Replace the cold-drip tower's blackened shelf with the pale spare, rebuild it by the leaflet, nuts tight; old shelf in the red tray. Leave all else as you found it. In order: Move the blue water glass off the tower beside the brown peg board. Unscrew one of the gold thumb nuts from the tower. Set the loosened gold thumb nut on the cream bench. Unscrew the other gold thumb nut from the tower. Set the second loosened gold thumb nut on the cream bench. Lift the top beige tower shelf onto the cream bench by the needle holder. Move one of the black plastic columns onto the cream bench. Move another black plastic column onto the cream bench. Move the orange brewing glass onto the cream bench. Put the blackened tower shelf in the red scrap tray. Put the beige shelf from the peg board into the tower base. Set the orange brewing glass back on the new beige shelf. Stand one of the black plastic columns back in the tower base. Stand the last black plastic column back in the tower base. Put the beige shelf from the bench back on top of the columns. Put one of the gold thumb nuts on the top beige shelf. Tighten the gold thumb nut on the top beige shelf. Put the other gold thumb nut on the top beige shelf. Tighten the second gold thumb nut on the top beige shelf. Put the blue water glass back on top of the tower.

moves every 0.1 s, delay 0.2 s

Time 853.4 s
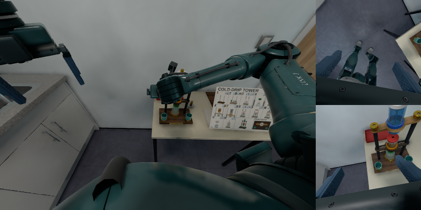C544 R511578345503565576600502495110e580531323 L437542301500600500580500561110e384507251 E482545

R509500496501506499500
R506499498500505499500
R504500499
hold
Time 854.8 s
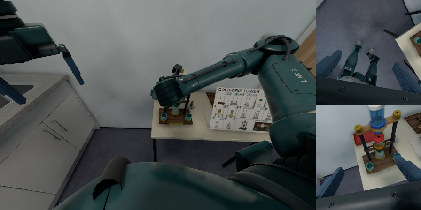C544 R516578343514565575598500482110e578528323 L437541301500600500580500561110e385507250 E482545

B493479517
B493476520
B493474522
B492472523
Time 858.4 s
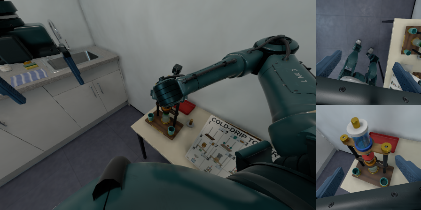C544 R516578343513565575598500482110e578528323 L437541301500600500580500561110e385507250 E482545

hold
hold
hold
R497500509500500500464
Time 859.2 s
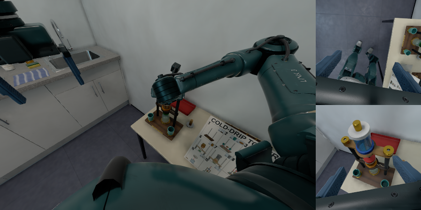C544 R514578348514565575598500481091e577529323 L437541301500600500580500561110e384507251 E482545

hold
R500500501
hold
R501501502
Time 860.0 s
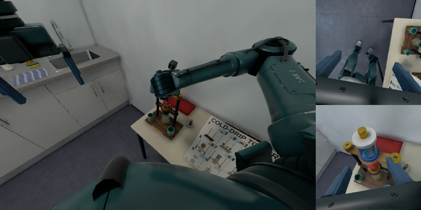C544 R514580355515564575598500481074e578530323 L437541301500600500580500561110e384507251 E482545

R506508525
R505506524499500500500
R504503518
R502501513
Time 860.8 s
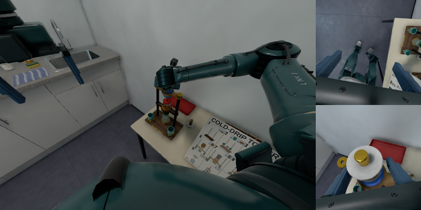C544 R518584369515565575598500480074e581531322 L437541301500600500580500561110e384506251 E482545

R500500500501500500495
hold
R500500500500500500495
hold
R500499500500500500495
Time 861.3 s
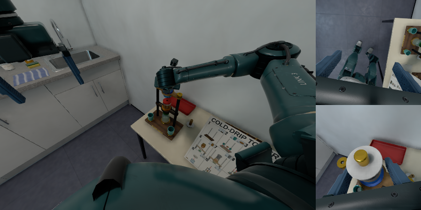C544 R518584369515564575598500480065e581532322 L437541301500600500580500561110e384506251 E482545

hold
R500500500500500500495
hold
R500500500500500500495
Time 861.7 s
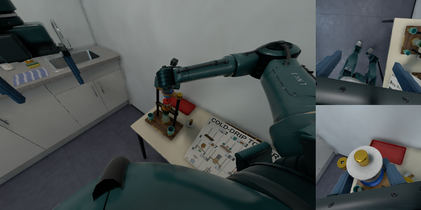C544 R518583369515564575598500480055e581531322 L437541301500600500580500561110e384506251 E482545

hold
R500500500500500500495
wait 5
R500492500
R500483500
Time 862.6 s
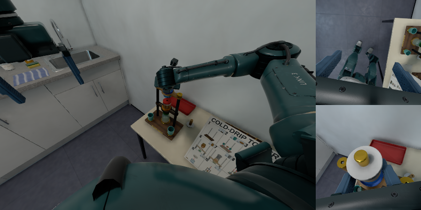C544 R518583369515564575598500480049e581532322 L437541301500600500580500561110e384506251 E482545

R500475500
R501474499500501500500e501487498
R507477501500503500500e503488497
R516483503500506500500e509491495
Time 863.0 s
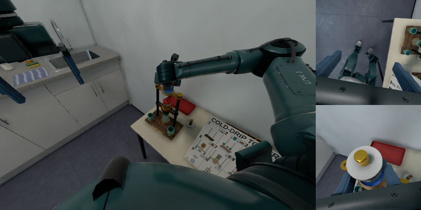C544 R518576369515565575598500480049e582528321 L437541301500600500580500561110e384506251 E482545

R528491506500510500500e512497494
R537496507501514500500e515500493
R540500507501515500500e515502493
R540500507500515500500
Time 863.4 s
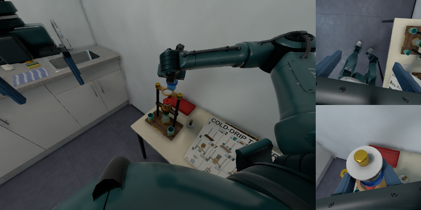C544 R527570371524565573595500469049e587526319 L437541301500600500580500561110e384507251 E482545

R540499508500515500500
R540500507500515499500
R540499507500515499500
R540499507500514500500e512500492
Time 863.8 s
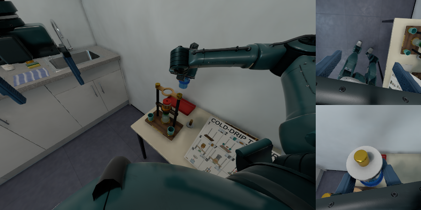C544 R544571374539565566586500449049e594528315 L437541301500600500580500561110e384507251 E482545

R539500506501514500500
R539501505501513500500
R539505503500513500500
R538509501500514500500
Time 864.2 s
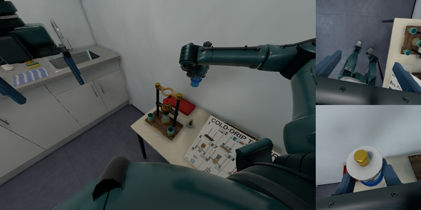C544 R561571376552564556573500432049e599529312 L437541301500600500580500561110e384507251 E482545

R535513498500515499500
R532515495500515500500e507504495
R528519492500516500500e503504498
R527522489500517500500
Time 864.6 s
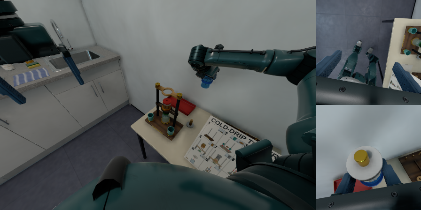C544 R577575376563564544557500418049e603532309 L437541301500600500580500561110e384507251 E482545

R524525487500517499500
R522526487500516500500
R521527486500515500500
R522528485500514500500
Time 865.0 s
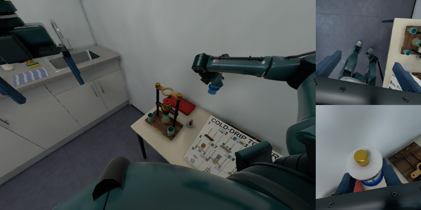C544 R588585371572564527535500406049e604535309 L437541301500600500580500561110e384507251 E482545

R522529485500514500500
R522529485500515500500
R522529485500515500500e501508499
R521529485500514500500e500507500
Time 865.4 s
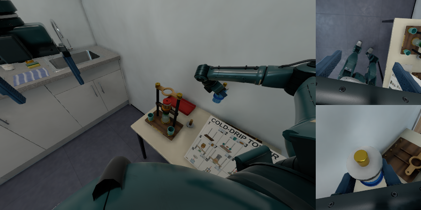C544 R598598365576564511514500401049e605540308 L437541301500600500580500561110e384507251 E482545

R521528485500514500500
R521529485500515500500
R521529485500515500500
R521530485500514500500
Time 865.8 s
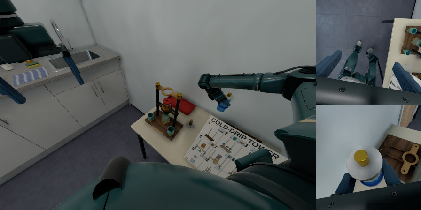C544 R607610358577564494492500400049e605544308 L437541301500600500580500561110e384506251 E482545

R520529485500514500500
R520528485500514500500
R520528485500514500500
R519528486500515500500
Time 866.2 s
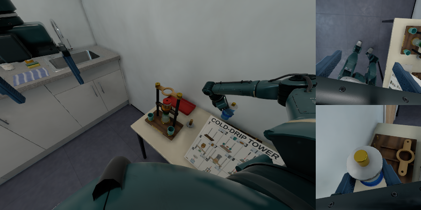C544 R616623352574564477470500405049e604550308 L437541301500600500580500561110e384506251 E482545

R515523489501514500500e492510504
R511519491500511500500
R508522493500506500500
R506529494
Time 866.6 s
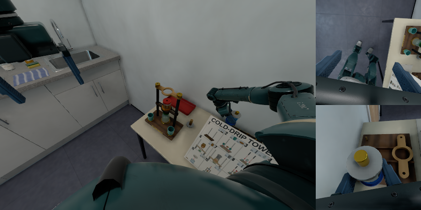C544 R624634346567564462451500413049e601555309 L437541301500600500580500561110e384506251 E482545

R504528497
R501521500500500501500
R499514500
R499510500
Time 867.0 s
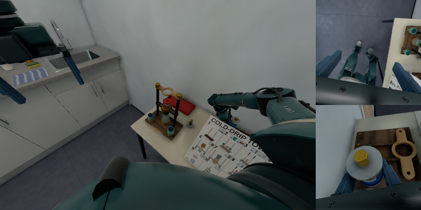C544 R626645344566564460448500415049e596563310 L437541301500600500580500561110e384507251 E482545

R500506500
R500504500
hold
hold
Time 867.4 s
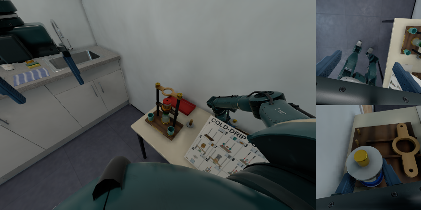C544 R627648345565564460447500415049e595565311 L437541301500600501580499561110e385507251 E482545

R501502500500500500521
R501501500
R501500500
hold
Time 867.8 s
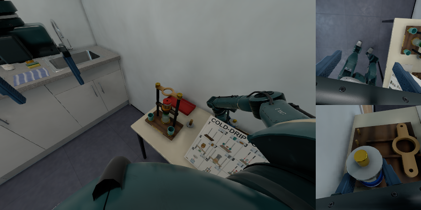C544 R626648345565564460447500415056e595565311 L437541301500600500580500561110e384507251 E482545

hold
hold
hold
R485494509
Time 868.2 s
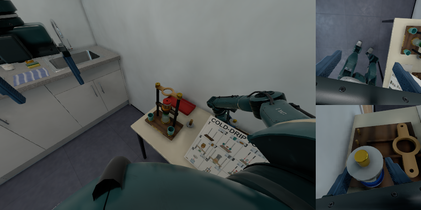C544 R626648344565564460447500415070e595564310 L437541301500600500580500561110e384507251 E482545

R470489517
R463485518501499501500
R465482513501498503500
R465476508503496507500e509477502
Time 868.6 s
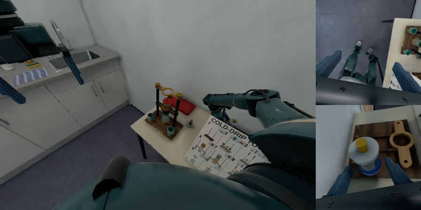C544 R616644350565565460448500415070e591563313 L437541301500600500580500561110e385507251 E482545

R462471504505495510500
R460468501505494512500
R458466501505494512500
R458466502505494512500
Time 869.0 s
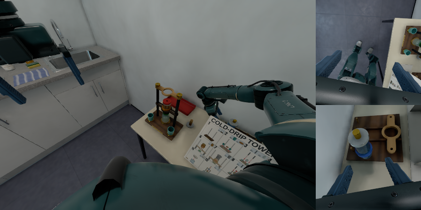C544 R600633352559575469455499411070e597554313 L437541301500600500580500561110e384507251 E482545

R457467502505494512500
R457467501505495512500
R458467501505495512500e504484499
R457466502504494513500
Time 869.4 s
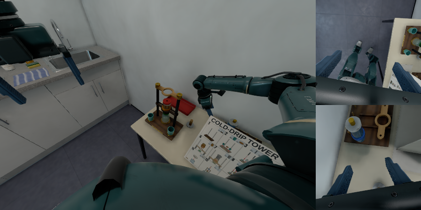C544 R582619353547586481463499407070e602547311 L437541301500600500580500561110e384507251 E482545

R457466501503494513500
R456465501503494513500
R457467500503494512500
R457467500502494513500
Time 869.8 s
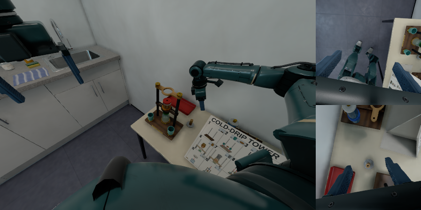C544 R563603354530595490472499404070e601541311 L437541301500600500580500561110e384506251 E482545

R456466501502494513500
R456466501503494513500
R457466500503494512500e489487507
R463471500502495511500
